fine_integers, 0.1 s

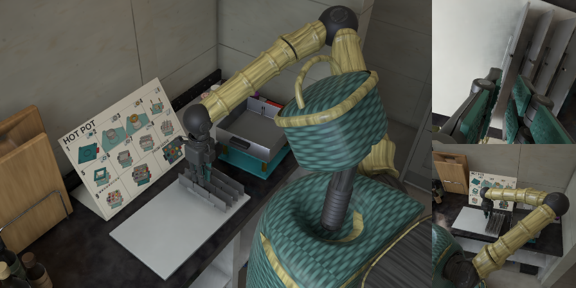R 552 -56 113, 0 -1 -100, 18 -98 1, 17. Base. Camera -230 523 1121, 58 -47 -67, -64 -77 -1
55198,-5635,11322,31143,2861,6,1700,0,0,0

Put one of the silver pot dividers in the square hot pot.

55120,-5539,9535,31230,2700,95,1700,-2,0,5
